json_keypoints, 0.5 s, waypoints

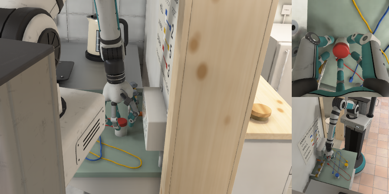R 555 -24 52, 1 -13 -99, 31 95 -12, 59, tips 0 -37 147, 36 -12 146, 22 30 146, -22 30 146, -36 -11 146. Base. Camera -324 -282 625, 87 18 -46, 23 -97 6
{"arm": {"points": [553.7, -8.6, 171.1, 543.0, -61.0, 56.7, 567.1, 13.4, 47.5], "thumb": [0.0, -37.5, 146.9], "index": [35.8, -11.5, 146.5], "middle": [21.8, 30.3, 146.4], "ring": [-21.9, 30.3, 146.4], "little": [-35.9, -11.4, 146.4]}, "base": [0.0, 0.0, 0.000]}

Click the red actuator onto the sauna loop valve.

{"arm": {"points": [553.5, -8.5, 164.6, 544.3, -57.1, 49.7, 565.8, 9.6, 41.5], "thumb": [0.0, -31.5, 146.9], "index": [30.8, -10.5, 146.5], "middle": [18.8, 26.3, 146.4], "ring": [-18.9, 26.3, 146.4], "little": [-30.9, -10.4, 146.4]}, "base": [-0.2, -0.2, 0.000]}
